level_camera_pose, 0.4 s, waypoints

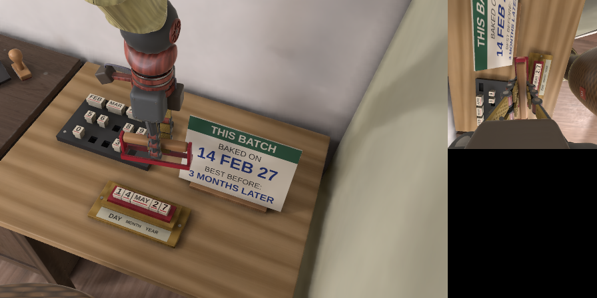R -74 627 476, 0 100 -2, -16 -2 -99, 13. Camera 785, 7 79 61, 100 -8 0
R482657369500600498484498401013

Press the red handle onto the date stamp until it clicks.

R477672366500600499468499405000
